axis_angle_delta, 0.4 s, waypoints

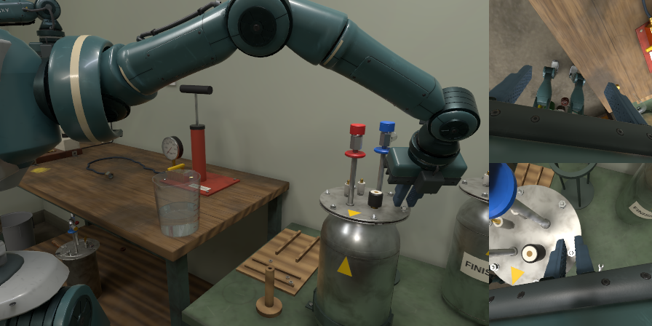R -23 -777 986, 51 -11 -85, -20 -98 0, 14. L 484 28 1175, 0 0 -100, 0 -100 0, 110. Base. Camera -553 -409 1231, 95 -11 -29, -11 -99 0

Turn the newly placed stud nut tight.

right position: -1.9 0.8 -0.3; rotation: -0.65 0.05 -0.76 0.2
left position: 0.0 -0.1 0.0; rotation: 0.94 0.30 -0.14 0.1
base: 0.0 0.0 0.0
